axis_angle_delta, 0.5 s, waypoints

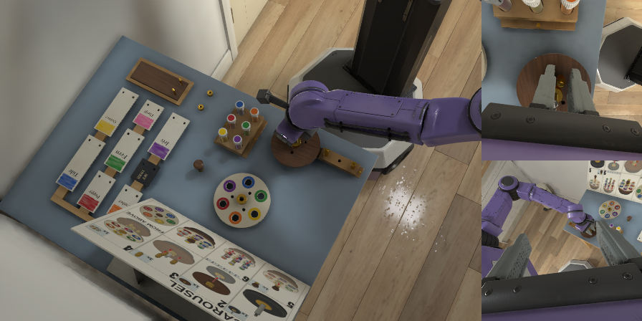R 356 -66 582, 24 75 -61, 83 -49 -27, 94. L 450 111 50, 5 -25 -97, -98 -18 0, 21. Camera 775 455 1137, -17 -31 -93, -75 66 -9

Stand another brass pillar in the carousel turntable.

right position: 0.0 0.0 0.0
left position: 0.0 0.1 2.9; rotation: 0.00 0.04 1.00 0.5
